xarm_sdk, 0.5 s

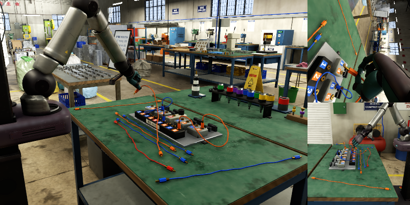R 618 204 189, 65 -16 -74, 24 97 0, 0, tips 19 37 106, 20 54 108, 6 45 63, -10 43 56, -22 42 51. Base. Camera -91 -1014 510, 53 80 -27, 84 -55 0
arm.set_servo_cartesian([617.8, 204.4, 189.5, 179.8, 42.1, 166.0])
arm.set_gripper_position(0)
arm.move_thumb(19.0, 37.1, 105.7)
arm.move_index(20.2, 53.7, 107.6)
arm.move_middle(6.4, 45.1, 62.7)
arm.move_ring(-10.5, 43.1, 55.7)
arm.move_little(-22.1, 42.0, 51.1)
base.move(0.0, 0.0, 0.0)

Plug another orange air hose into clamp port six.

arm.set_servo_cartesian([698.4, 156.0, 196.3, 179.5, 60.8, 183.9])
arm.set_gripper_position(3)
arm.move_thumb(21.6, 61.5, 88.7)
arm.move_index(24.1, 30.7, 89.6)
arm.move_middle(6.4, 45.1, 63.0)
arm.move_ring(-10.2, 42.9, 55.8)
arm.move_little(-21.7, 41.7, 51.5)
base.move(-0.1, -0.1, 0.0)
